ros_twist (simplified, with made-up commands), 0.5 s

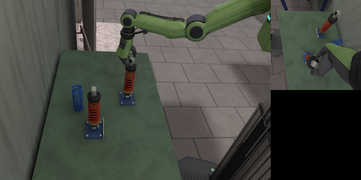R 586 -169 274, -28 -51 -81, 37 72 -58, 24, tips 15 20 124, 15 74 126, 6 44 73, -10 40 66. Base. Camera 436 772 916, 8 -75 -66, -97 -21 11

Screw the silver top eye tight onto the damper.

twist: {linear: {x: -0.008, y: -0.002, z: 0.001}, angular: {x: 0.03, y: -0.08, z: 2.14}}
gripper: {position: 0.015}
thumb: {thumb_x: 0.000, thumb_y: 0.012, thumb_z: 0.000}
index: {index_x: 0.000, index_y: -0.013, index_z: 0.000}
middle: {middle_x: 0.000, middle_y: 0.000, middle_z: 0.000}
ring: {ring_x: 0.000, ring_y: 0.000, ring_z: 0.000}
cmd_vel: {linear: {x: 0.000, y: 0.000}, angular: {z: 0.000}}
